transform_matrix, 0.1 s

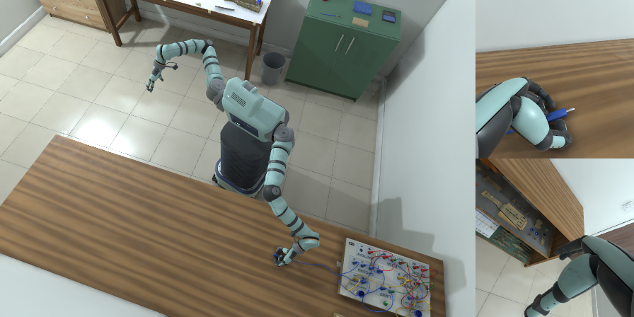R 244 -552 187, -1 -15 -99, 100 -1 -1, 81, tips 13 -10 103, 18 89 104, 3 90 105. L 600 511 2, 23 -65 -72, -94 -34 0, 13, tips 14 -21 90, 14 -58 92, 5 -36 60. Base. Camera 910 379 1384, -41 -21 -89, -57 82 7
right matrix: 0.009 1.000 -0.013 0.244 0.989 -0.011 -0.148 -0.552 -0.148 -0.011 -0.989 0.187; gripper: 0.081; thumb: 0.013 -0.010 0.103; index: 0.018 0.089 0.104; middle: 0.003 0.090 0.105
left matrix: 0.244 -0.941 0.234 0.600 -0.680 -0.338 -0.651 0.511 0.692 0.000 -0.722 0.002; gripper: 0.013; thumb: 0.014 -0.021 0.090; index: 0.014 -0.058 0.092; middle: 0.005 -0.036 0.060
base: 0.000 0.000 0.000

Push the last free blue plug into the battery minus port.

right matrix: 0.009 1.000 -0.014 0.244 0.989 -0.011 -0.148 -0.552 -0.148 -0.012 -0.989 0.187
left matrix: 0.244 -0.941 0.232 0.600 -0.677 -0.337 -0.654 0.509 0.694 0.002 -0.720 -0.001; gripper: 0.014; thumb: 0.014 -0.022 0.090; index: 0.014 -0.056 0.092; middle: 0.005 -0.037 0.064
